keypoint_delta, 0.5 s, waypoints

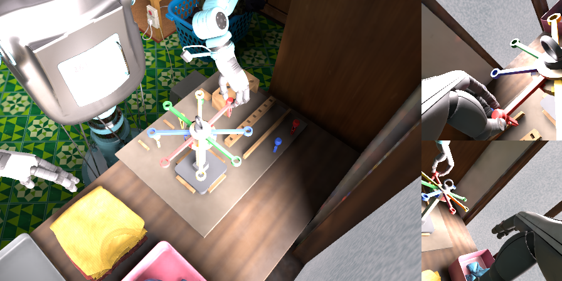R -327 638 285, 34 94 -4, 93 -34 -11, 96, tips 15 -12 123, 21 106 124, 4 106 125. L 70 725 585, -3 100 4, -74 -5 67, 14, tips 16 -30 124, 21 -61 125, 4 -58 125. Base. Camera 991, 1 85 53, 100 -2 0

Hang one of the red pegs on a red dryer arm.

R502500501498499499498500497m500500500 L504503497503500498496500504t500501500i500501500m500500500 B500500500
